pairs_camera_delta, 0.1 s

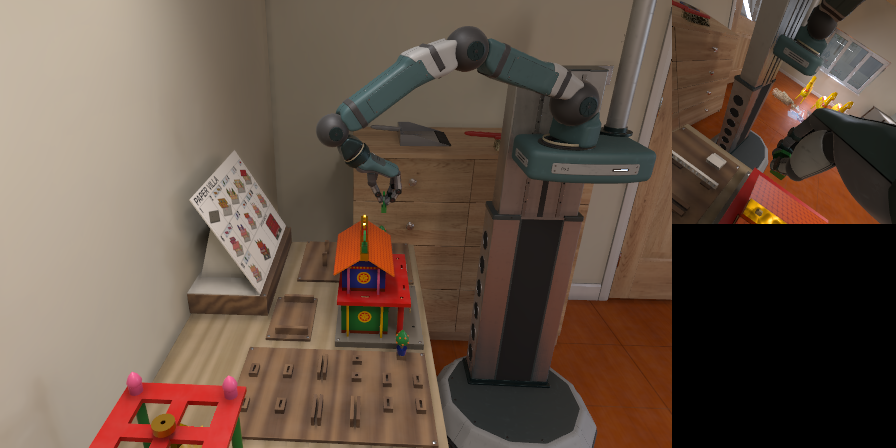R 124 -67 1248, 9 79 60, 100 -7 -6, 0, tips 15 38 124, 21 53 125, 4 52 125. Base. Camera 745, -1 -91 -42

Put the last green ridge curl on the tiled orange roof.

position x=+0 y=+1 z=-1 rotation rx=+0.0 ry=+0.1 rz=+0.0 thumb thumb_x=+2 thumb_y=+19 thumb_z=-8 index index_x=-1 index_y=-13 index_z=-5 middle middle_x=+1 middle_y=-8 middle_z=-4 | base forward=-6 left=+0 turn_left=+0.0
